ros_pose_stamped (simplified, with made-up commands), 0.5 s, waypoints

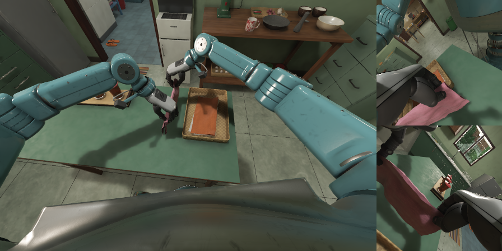R 612 6 929, 10 9 -99, 19 98 11, 0, tips 17 44 121, 21 58 125, 4 55 124. L 422 54 930, 2 11 -99, 20 97 11, 0, tips 17 -43 122, 21 -57 125, 4 -56 124. Base. Camera 135 -7 1348, 51 -5 -86, -10 -100 0
right_pose: {position: {x: 0.6116, y: 0.0059, z: 0.9285}, orientation: {x: 0.098, y: 0.993, z: 0.050, w: 0.046}}
right_gripper: {position: 0.0000}
right_thumb: {thumb_x: 0.0166, thumb_y: 0.0442, thumb_z: 0.1215}
right_index: {index_x: 0.0209, index_y: 0.0577, index_z: 0.1249}
right_middle: {middle_x: 0.0040, middle_y: 0.0553, middle_z: 0.1237}
left_pose: {position: {x: 0.4217, y: 0.0539, z: 0.9298}, orientation: {x: 0.102, y: 0.993, z: 0.056, w: 0.006}}
left_gripper: {position: 0.0000}
left_thumb: {thumb_x: 0.0171, thumb_y: -0.0435, thumb_z: 0.1217}
left_index: {index_x: 0.0214, index_y: -0.0569, index_z: 0.1248}
left_middle: {middle_x: 0.0042, middle_y: -0.0561, middle_z: 0.1237}
base: {forward: 0.0000, left: 0.0000, turn_left: 0.000}

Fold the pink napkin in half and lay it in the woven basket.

right_pose: {position: {x: 0.6308, y: -0.0505, z: 0.9153}, orientation: {x: 0.099, y: 0.990, z: 0.076, w: 0.061}}
right_thumb: {thumb_x: 0.0178, thumb_y: 0.0604, thumb_z: 0.1141}
right_index: {index_x: 0.0200, index_y: 0.0418, index_z: 0.1180}
right_middle: {middle_x: 0.0047, middle_y: 0.0511, middle_z: 0.1213}
left_pose: {position: {x: 0.4400, y: -0.0031, z: 0.9170}, orientation: {x: 0.102, y: 0.991, z: 0.082, w: 0.012}}
left_thumb: {thumb_x: 0.0183, thumb_y: -0.0600, thumb_z: 0.1143}
left_index: {index_x: 0.0200, index_y: -0.0408, index_z: 0.1178}
left_middle: {middle_x: 0.0045, middle_y: -0.0505, middle_z: 0.1209}
base: {forward: 0.0000, left: 0.0002, turn_left: 0.000}
